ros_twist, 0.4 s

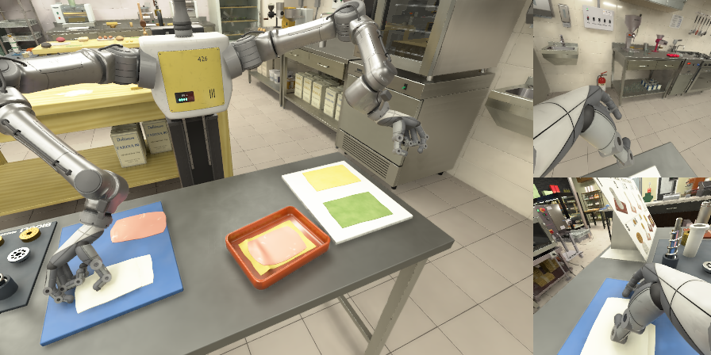R 718 -392 19, 64 10 -76, 8 -99 -7, 21, tips 15 25 122, 17 77 124, 7 47 80, -11 44 71. L 722 497 156, 64 -5 -76, -7 -100 0, 24, tips 15 -23 122, 17 -78 123, 7 -47 80, -11 -43 71. Base. Camera 1183 -170 550, -76 33 -57, 40 91 -1

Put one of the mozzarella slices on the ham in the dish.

right_twist: {linear: {x: 0.000, y: 0.014, z: 0.004}, angular: {x: 0.00, y: 0.00, z: 0.00}}
right_gripper: {position: 0.014}
right_thumb: {thumb_x: 0.004, thumb_y: 0.012, thumb_z: -0.001}
right_index: {index_x: 0.000, index_y: -0.014, index_z: -0.001}
right_middle: {middle_x: 0.000, middle_y: 0.000, middle_z: 0.000}
right_ring: {ring_x: 0.000, ring_y: 0.000, ring_z: 0.000}
left_twist: {linear: {x: 0.000, y: 0.000, z: 0.000}, angular: {x: 0.00, y: 0.00, z: 0.00}}
left_gripper: {position: 0.024}
left_thumb: {thumb_x: 0.000, thumb_y: 0.000, thumb_z: 0.000}
left_index: {index_x: 0.000, index_y: 0.000, index_z: 0.000}
left_middle: {middle_x: 0.000, middle_y: 0.000, middle_z: 0.000}
left_ring: {ring_x: 0.000, ring_y: 0.000, ring_z: 0.000}
cmd_vel: {linear: {x: 0.000, y: 0.000}, angular: {z: 0.000}}
